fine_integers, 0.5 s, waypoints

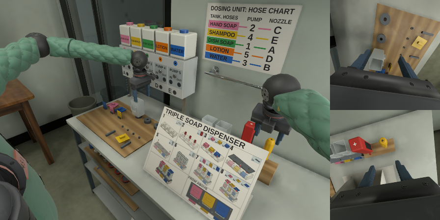R 766 -370 260, 33 1 -94, 1 -100 -1, 57. L 757 277 186, 0 0 -100, -100 0 0, 79. Base. Camera 163 -458 669, 62 59 -52, 68 -73 0
76603,-37004,25958,-30866,-64,-5285,5731,75744,27731,18632,22208,-22217,53,7923,0,0,0

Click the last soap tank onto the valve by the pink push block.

76597,-36944,25937,-30863,-72,-5290,5731,77974,35152,16643,22251,-22224,-5,7923,3,1,5
